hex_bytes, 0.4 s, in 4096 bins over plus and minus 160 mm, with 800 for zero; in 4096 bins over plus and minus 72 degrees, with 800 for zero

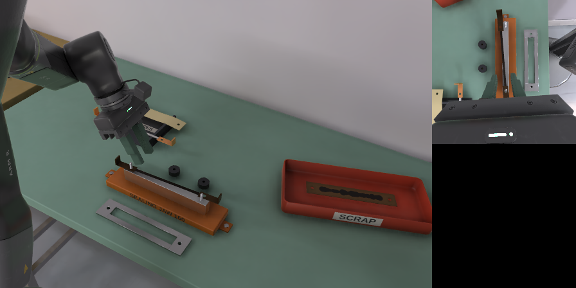R -123 555 622, 38 91 -17, -40 0 -92, 28. Camera 666, 4 64 77, 100 -6 0

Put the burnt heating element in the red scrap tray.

5028077A2800800800BEC
